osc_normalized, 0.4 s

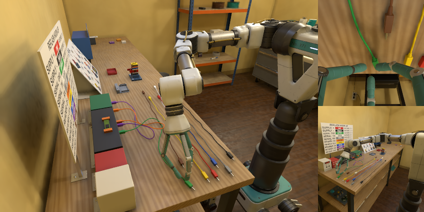R 616 137 39, 1 50 -86, -86 45 25, 20, tips 0 -16 199, 14 8 200, -14 8 200. Base. Camera 836 505 567, -28 -80 -53, -94 33 0

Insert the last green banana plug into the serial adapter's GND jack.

[-0.045, 0.041, 0.026, -0.017, -0.001, 0.345, 0.77, 0.000, 0.000, 0.000, 0.000, 0.000, 0.000, 0.000, 0.000, 0.000, 0.000, 0.000, 0.000]
